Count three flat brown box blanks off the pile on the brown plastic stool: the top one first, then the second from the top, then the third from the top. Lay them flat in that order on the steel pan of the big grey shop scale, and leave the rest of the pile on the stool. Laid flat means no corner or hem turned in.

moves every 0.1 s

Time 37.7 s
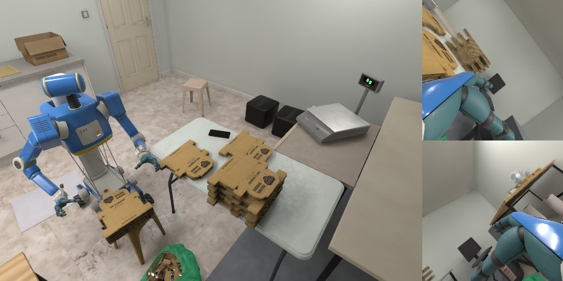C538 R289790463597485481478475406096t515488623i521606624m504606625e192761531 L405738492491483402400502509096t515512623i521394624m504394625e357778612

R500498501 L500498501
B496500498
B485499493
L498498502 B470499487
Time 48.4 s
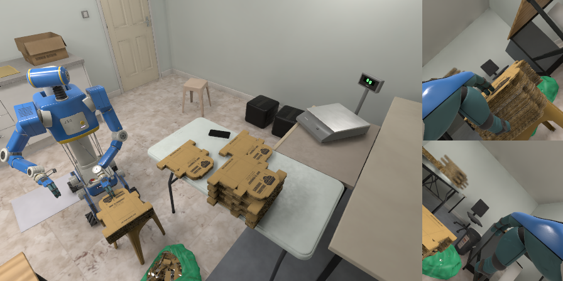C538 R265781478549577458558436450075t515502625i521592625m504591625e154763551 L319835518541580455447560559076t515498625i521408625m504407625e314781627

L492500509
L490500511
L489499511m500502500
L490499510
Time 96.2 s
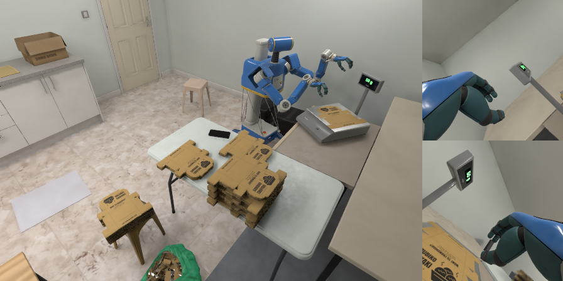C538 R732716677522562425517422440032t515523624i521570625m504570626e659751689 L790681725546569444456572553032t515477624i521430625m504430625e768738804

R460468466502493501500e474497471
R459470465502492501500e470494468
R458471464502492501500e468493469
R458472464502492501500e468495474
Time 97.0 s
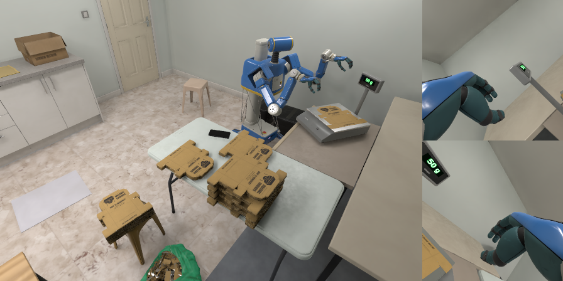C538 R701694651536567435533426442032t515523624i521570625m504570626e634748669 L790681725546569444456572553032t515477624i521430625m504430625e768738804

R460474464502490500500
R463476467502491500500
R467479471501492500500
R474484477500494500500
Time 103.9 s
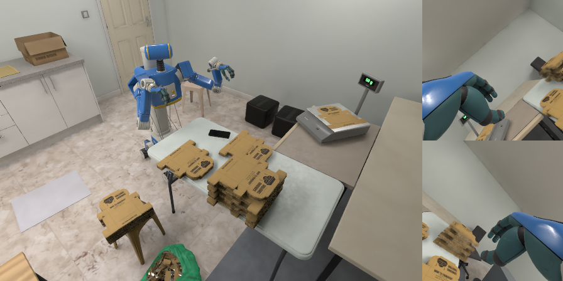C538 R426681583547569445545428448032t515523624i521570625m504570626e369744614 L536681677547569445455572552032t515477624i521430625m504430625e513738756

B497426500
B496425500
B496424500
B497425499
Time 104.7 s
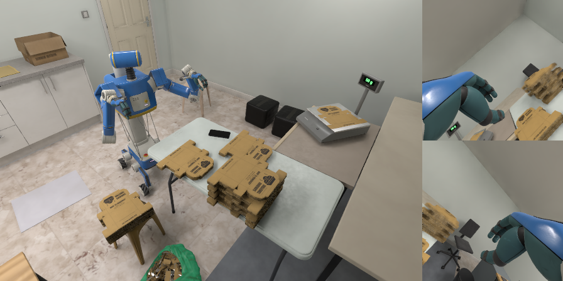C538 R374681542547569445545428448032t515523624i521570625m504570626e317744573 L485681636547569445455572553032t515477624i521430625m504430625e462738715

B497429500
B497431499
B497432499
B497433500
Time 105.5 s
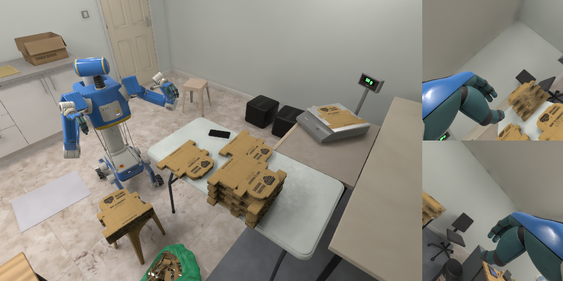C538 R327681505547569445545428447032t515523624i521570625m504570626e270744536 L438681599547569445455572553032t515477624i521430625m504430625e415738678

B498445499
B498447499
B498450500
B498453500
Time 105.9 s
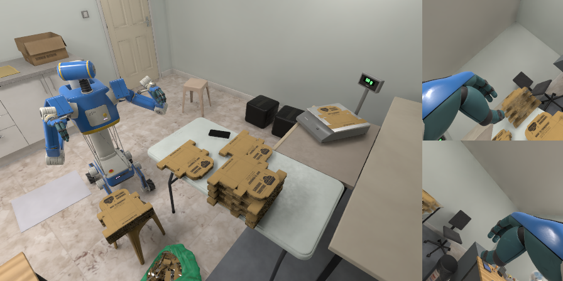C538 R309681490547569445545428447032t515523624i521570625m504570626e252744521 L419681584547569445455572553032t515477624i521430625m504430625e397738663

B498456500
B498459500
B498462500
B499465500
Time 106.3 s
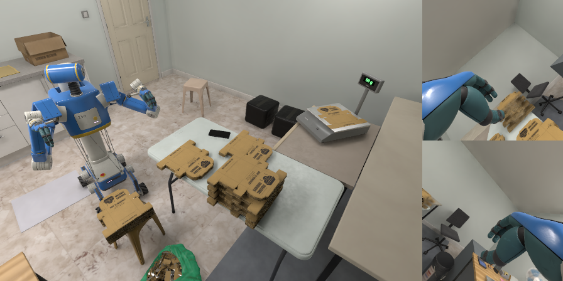C538 R295681480547569445545428447032t515523624i521570625m504570626e237744510 L406682573546569445455572553032t515477624i521430625m504430625e383738652

B499468500
B499472500
B499477500
B499481500
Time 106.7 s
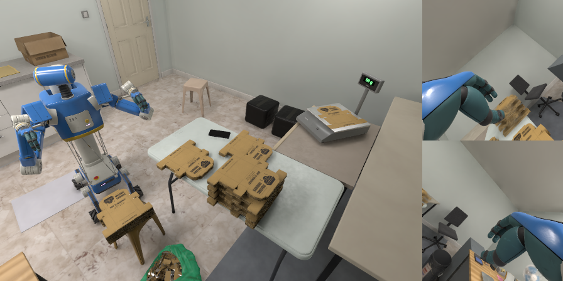C538 R284681471547569445545428447032t515523624i521570625m504570626e227744502 L395681565547569445456572553032t515477624i521430625m504430625e373738644

B499485500
B499488500
B500492500
B500495500
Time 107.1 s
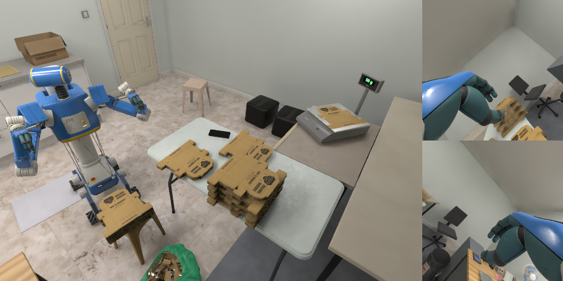C538 R281681468547569445545428447032t515523624i521570625m504570626e223744499 L391681562547569445455572553032t515477624i521430625m504430625e368738641

hold
hold
hold
hold
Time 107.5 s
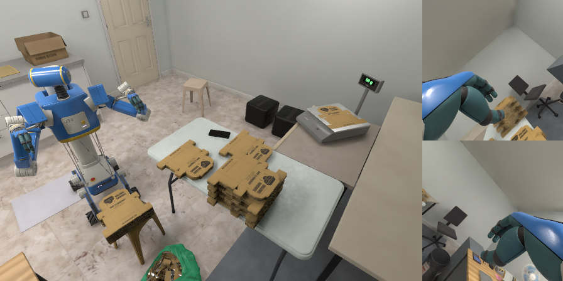C538 R280681468547569445545428447032t515523624i521570625m504570626e223744498 L391681562547569445455572553032t515477624i521430625m504430625e368738640

hold
R502508503t500496500i500504500m500504500
R507517507t500484500i500516500m500516500
R512526512501500501500t500479500i500521500m500521500
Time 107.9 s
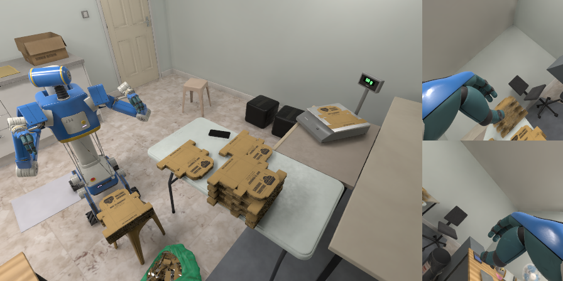C538 R282684469547569445545428447042t515519625i521575626m504575626e222746500 L391681562547569445455572553032t515477624i521430625m504430625e368737640

R514532515
R517539517501500501500
R518544519502499501500
R518546520
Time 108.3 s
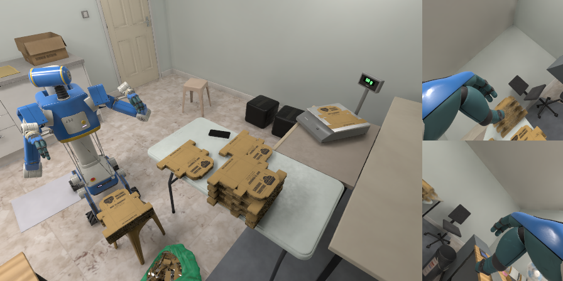C538 R289700476546571446546429446074t515502624i522591625m504592626e221758508 L391681562547569445455572553032t515477624i521430625m504430625e368737640

R518547521502500501500
R517547521
R516547521501500501500
R515547522501499501500
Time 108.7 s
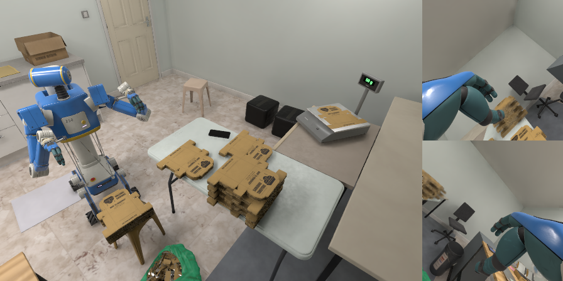C538 R297719484545572447547431445075t515502624i522592625m504592626e216770522 L391681562547569445455572553032t515477624i521430625m504430625e368737640

R514547522502499501500
R514547522502500501500
R513548522
R512548522501500501500e484515532
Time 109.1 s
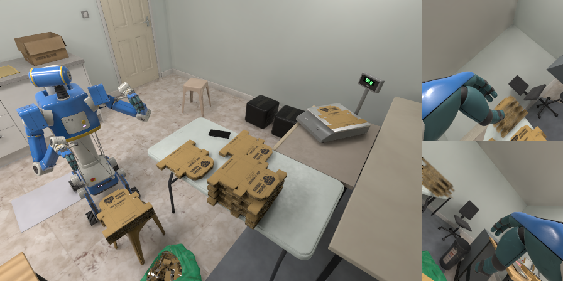C538 R303739493544574449548433444075t515502624i522592625m504592626e211779537 L391681562547569445455572553032t515477624i521430625m504430625e368737640

R511548522501500501500e484512530
R510548522502500501500
R509548523
R508548523501500501500
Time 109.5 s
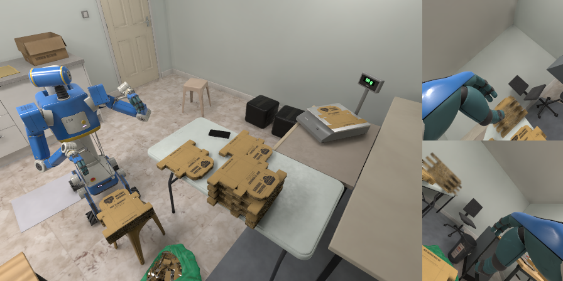C538 R308759502542575450549434442075t515502624i522592625m504592626e205783550 L391681562547569445455572553032t515477624i521430625m504430625e368737640

R507548524501500501500e489504526
R507549524501500501500e488502516
R506548523501500501500e490500510
R504544521e493501512
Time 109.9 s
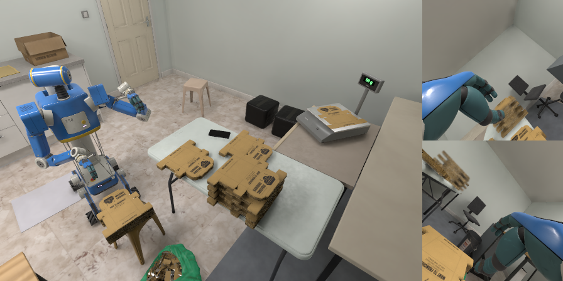C538 R311779511541577451549436441075t515502624i522592625m504592626e200784558 L391681562547569445455572553032t515477624i521430625m504430625e368737640

R503538519502500500500e496501514
R502529515e498501505
R501521511501500500500e499499494
R500512506e501499491
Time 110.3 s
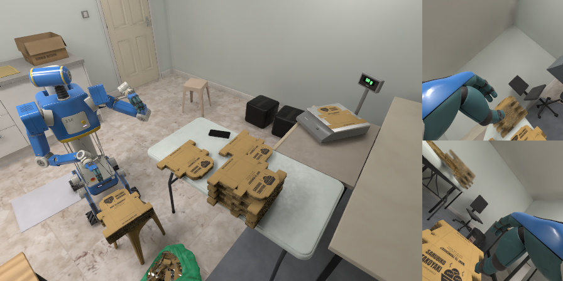C538 R313792518541577452549437440075t515502624i522592625m504592626e197784561 L391681562547569445455572553032t515477624i521430625m504430625e368737640

hold
hold
hold
R504513498500500501500
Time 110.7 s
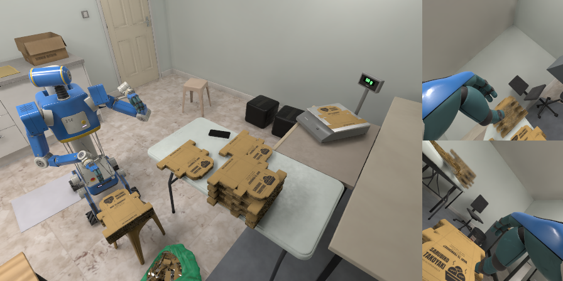C538 R313793518541578452549437440075t515502624i522592625m504592626e197784560 L391681562547569445455572553032t515477624i521430625m504430625e368737640

R510528497501499501500
R514540497
R514545497501498501500e514500489
R513548498e516498481
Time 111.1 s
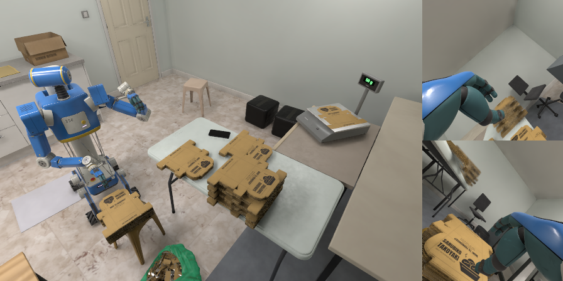C538 R318808517540579453551438440075t515502624i522592625m504592626e201785559 L391681562547569445455572553032t515477624i521430625m504430625e368737640

R511549497501499501500e517498485
R508545498
R506539499501499500500
R503530500501499500500
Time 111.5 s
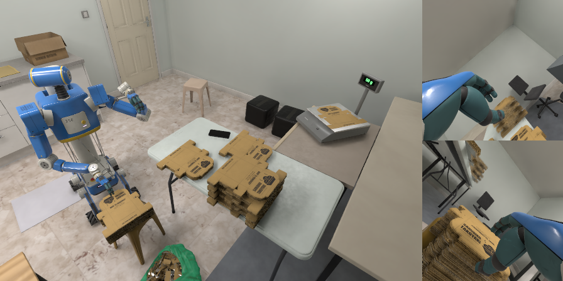C538 R322826516540579454552439440075t515502624i522592625m504592626e207784555 L391681562547569445455572553032t515477624i521430625m504430625e368737640

R501524500
R499515500
R499509500
R499505500
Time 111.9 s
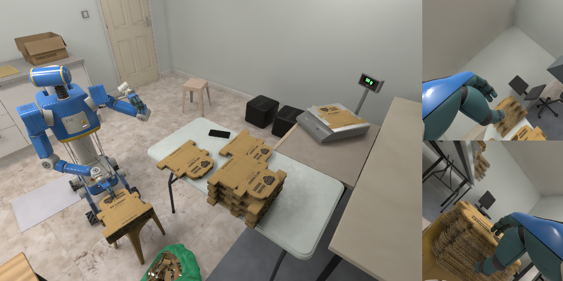C538 R322834516540580455553440440075t515502624i522592625m504592626e210784556 L391681562547569445455572553032t515477624i521430625m504430625e368737640

R499504500
R498502501
R497501502m500499500
R493501506
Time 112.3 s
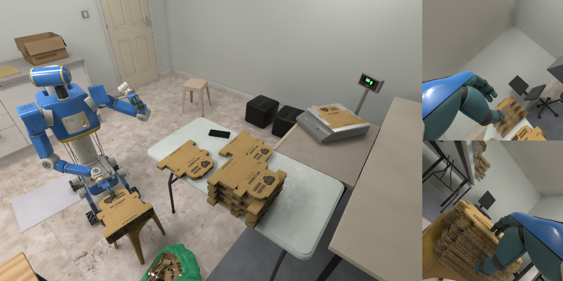C538 R322835516541579455552439440076t515502624i521593625m504593625e210784556 L391681562547569445455572553032t515477624i521430625m504430625e368737640

R489501511
R486500515i499498500m500497500
R484501516
R485501515i499497500m500496500
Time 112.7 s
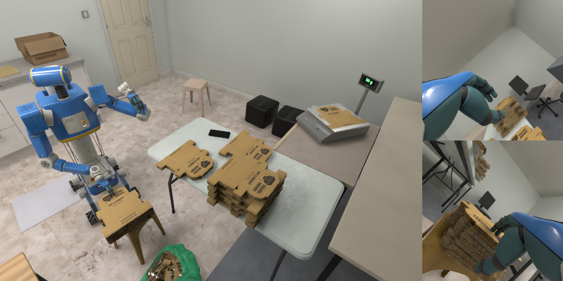C538 R318835521540580455553439440077t515502624i521593625m504594625e205785559 L391681562547569445455572553032t515477624i521430625m504430625e368737640

R487501512
R491500509m500496500
R494500505m500496500
R496495503
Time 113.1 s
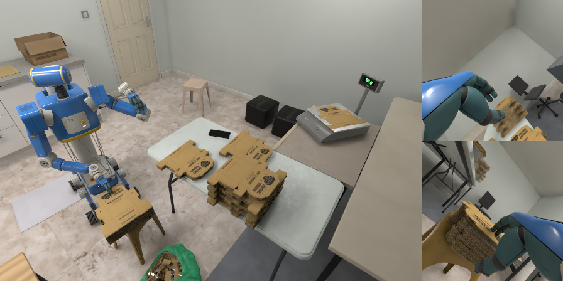C538 R314835525540579455553439440076t515502624i521592625m504593625e202785561 L391681562547569445455572553032t515477624i521430625m504430625e368737640

R498491501i500498501m500496500
R499492500
Ri501501500m500501500
Rm500502500
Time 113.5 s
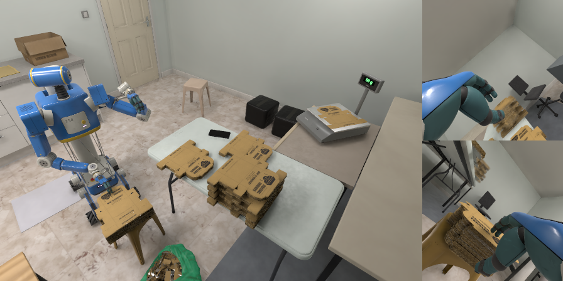C538 R314833525540580455553440440074t515502624i521591626m504590625e201785561 L391681562547569445455572553032t515477624i521430625m504430625e368737640

R499499500m500503500
hold
Rm500501500
hold
R500500500
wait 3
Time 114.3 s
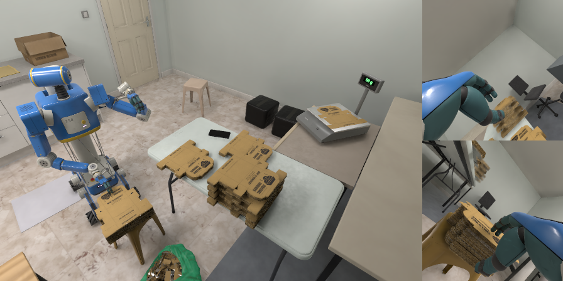C538 R314833525540580455553440440075t515502624i521591625m504592625e201785561 L391681562547569445455572553032t515477624i521430625m504430625e368737640

R499498500498500498500t500505500i500495500m500495500
R499498500495500496500
R499498500494500495500t500505500i500495500m500495500
R499497500494500494500t500505500i500495500m500495500
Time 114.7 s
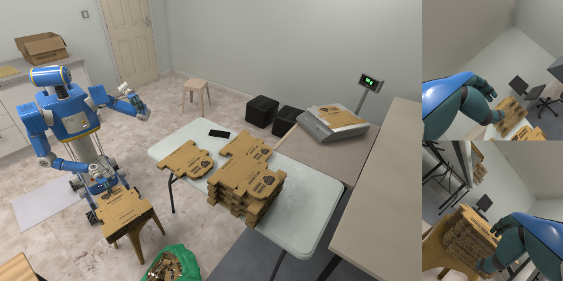C538 R314832525543576451550435443066t515506624i521587625m504587625e201785561 L391681562547569445455572553032t515477624i521430625m504430625e368737640

R499497499494500494500t500505500i500495500m500495500
R499497500494500494500t500505500i500495500m500495500
R499497499494500494500t500504500i500495500m500495500
R499497500494500494500t500504500i500495500m500495500
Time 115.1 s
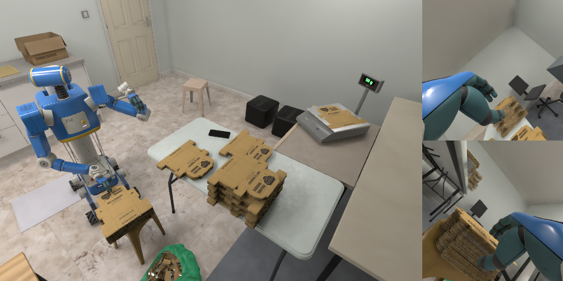C538 R314831525549567445544426449054t515511624i521581625m504581625e202785559 L391681562547569445455572553032t515477624i521430625m504430625e368737640

R499498500494500495500t500504500i500495500m500495500
R499498500494500495500t500504500i500495500m500495500
R500497499494500494500t500504500i500495500m500495500
R500497499494500494500t500504500i500495500m500495500
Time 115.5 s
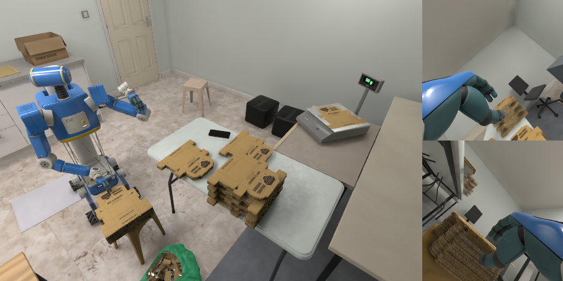C538 R314830525553560440540420455045t515515624i521575625m504576625e204784557 L391681562547569445455572553032t515477624i521430625m504430625e368737640

R499498499494500494500t500504500i500495500m500495500
R499498500495499495500t500504500i500495500m500495500
R499498500496500497500t500504500i500495500m500495500
Rt500504500i500495500m500495500
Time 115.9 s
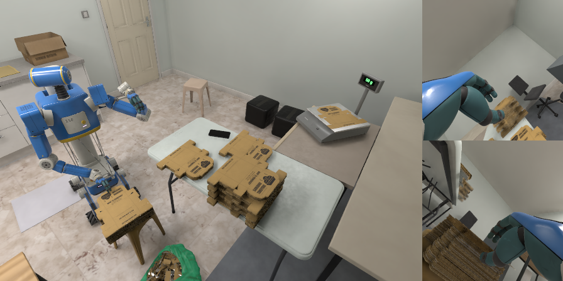C538 R315829524558550436534414463033t515520624i521568625m504569625e207784556 L391681562547569445455572553032t515477624i521430625m504430625e368737640

R499499500500500499500t500505500i500495500m500495500
Rt500505500i500495500m500495500
Rt500505500i500495500m500495500
Rt500505500i500495500m500495500
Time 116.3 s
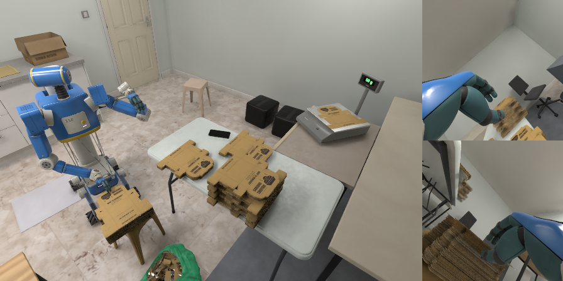C538 R315829524558550436533413463022t515526624i521562626m504563626e207784556 L391681562547569445455572553032t515477624i521430625m504430625e368737640

Rt500505500i500495500m500495500
Rt500505500i500494500m500494500
Rt500505500i500494500m500494500
R499498500t500505500i500494500m500494500
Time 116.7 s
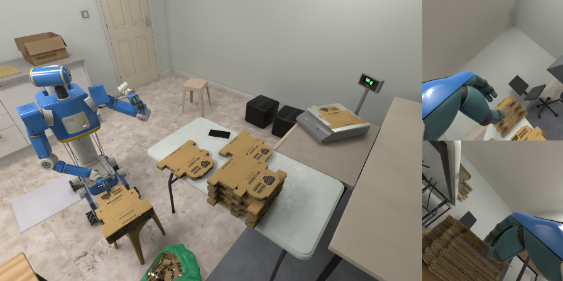C538 R315829524558550436533413463009t515532624i521556626m504556626e207784556 L391681562547569445455572553032t515477624i521430625m504430625e368737640

R500493500t500505500i500494500m500494500
R500487500t500505500i500494499m500494500
R500478499t500505500i500494499m500494500
R501469498t500506500
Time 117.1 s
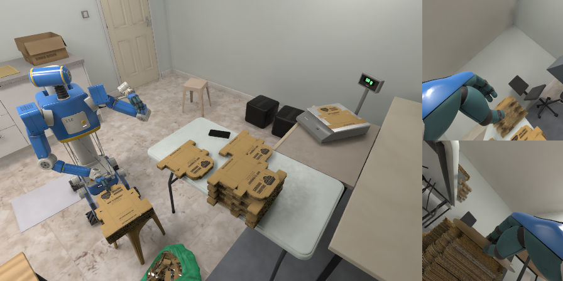C538 R315825524558550436533413463000t515536625i522550626m504550627e204784556 L391681562547569445455572553032t515477624i521430625m504430625e368737640

R503458496500500500500t500507500
R504451494t500506498i499497499m500496498
R506445492501500501500t500511497i499494498m500495497
R508443490t501515495i499491497m501494497
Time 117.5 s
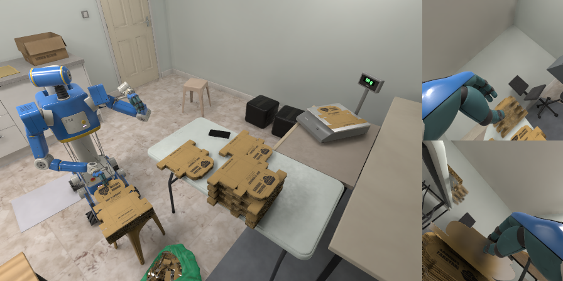C538 R317806522557551436534414462000t515536626i521548625m504549627e199784555 L391681562547569445455572553032t515477624i521430625m504430625e368737640

R510442489501500501500t501516495m501494497
R511444487501500501500
R513444484502500501500e515501495
R514444482502500502500e521500489
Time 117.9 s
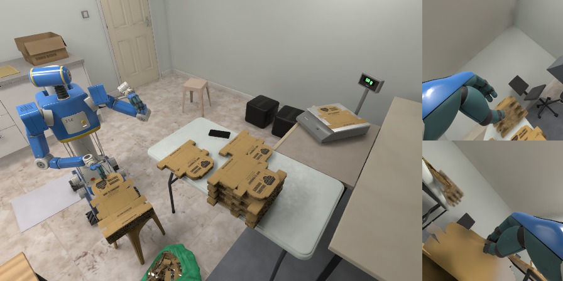C538 R321784516556554437536416460000t515537626i522547625m504548627e201784555 L391681562547569445455572553032t515477624i521430625m504430625e368737640

R513444481502500502500e525498485
R510445481502500502500e526496481
R505445480502500502500e525494476
R501445480502500502500e525491473
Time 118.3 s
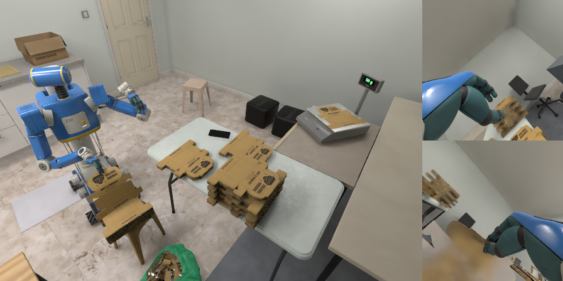C538 R326762508555558439538418457000t515537626i522547625m504548627e210783548 L391681562547569445455572553032t515477624i521430625m504430625e368737640

R496445480502500502500e523489471
R492444480502500502500e523487471
R488445481502501502500e522485470
R485446481502501502500
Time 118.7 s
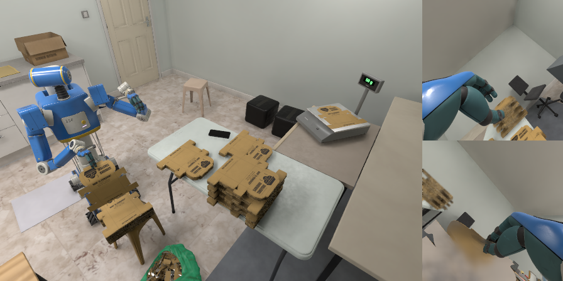C538 R323740500553561441541421454000t515537626i522547625m504548626e218778535 L391681562547569445455572553032t515477624i521430625m504430625e368737640

R482446481502501501500
R480447481502500501500
R477447482502500502500e520476468
R475449483e518472468
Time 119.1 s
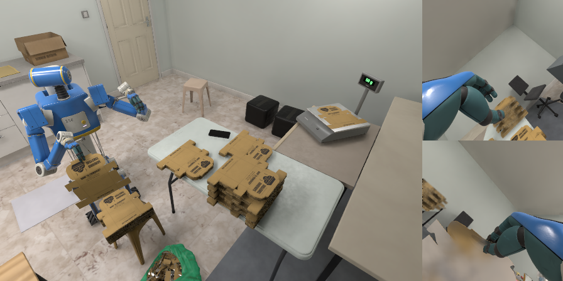C538 R317721494551564443542423452000t515537626i522547625m504548627e226770523 L391681562547569445455572553032t515477624i521430625m504430625e368737640

R473449484501501502500
R470450485502501501500
R468451486502501501500
R467452487501501501500
